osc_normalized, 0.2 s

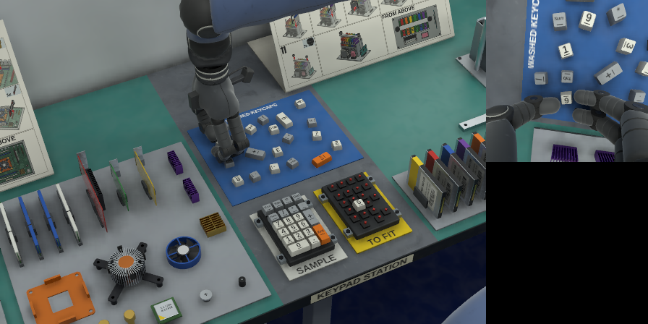R 860 176 859, 0 -1 -100, -97 -22 0, 18, tips 0 -22 158, 15 19 160, -15 19 160. Camera -237 438 1964, 67 -19 -72, -31 -95 -3

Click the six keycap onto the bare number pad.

[-0.002, 0.002, 0.003, 0.000, 0.000, 0.000, 0.82, 0.000, 0.025, 0.001, 0.000, -0.026, -0.001, 0.000, -0.024, 0.000]
